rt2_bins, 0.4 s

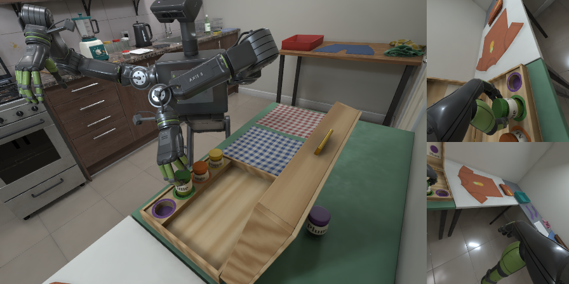R 341 -403 296, 0 0 -100, 100 0 0, 96, tips 15 -12 123, 21 106 124, 4 106 125, -13 107 122, -28 104 102. L 518 5 93, 4 33 -94, -99 12 0, 38, tips 16 -18 125, 24 -70 125, 6 -72 125, -10 -42 56, -22 -42 51. Base. Camera 964 151 505, -82 -9 -56, -5 100 -8

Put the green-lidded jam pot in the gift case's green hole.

0 128 128 128 128 128 128 0 128 128 128 128 128 128 128 128 128 128 128 128 128 128 128 128 128 114 128 128 128 194 128 128 128 128 128 128 128 128 128 128 128 128 128 128 128 128 128 128
